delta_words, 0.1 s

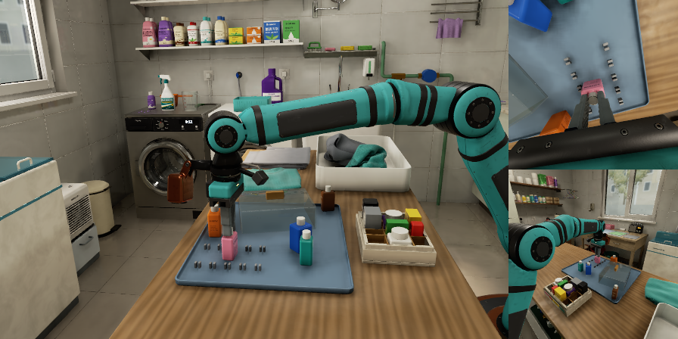R -70 394 843, -1 100 0, -24 0 -97, 17. Base. Camera 1293, -1 29 96, 100 3 0

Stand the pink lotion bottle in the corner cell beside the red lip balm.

R up 8 close 7 B500500500
